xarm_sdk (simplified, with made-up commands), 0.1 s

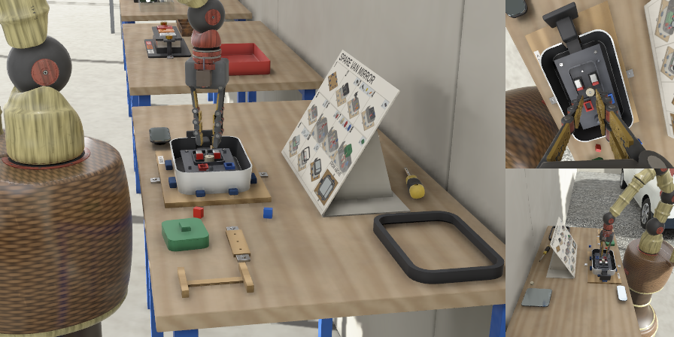R 394 -51 106, 0 0 -100, 77 -64 0, 27. Base. Camera -468 -1620 658, 50 80 -33, 85 -53 1
arm.set_servo_cartesian([393.5, -50.8, 105.5, 179.9, -0.1, 50.3])
arm.set_gripper_position(172)
base.move(0.0, 0.0, 0.0)

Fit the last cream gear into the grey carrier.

arm.set_servo_cartesian([394.1, -52.3, 105.1, 180.0, -0.2, 50.3])
base.move(9.7, 24.0, 0.0)
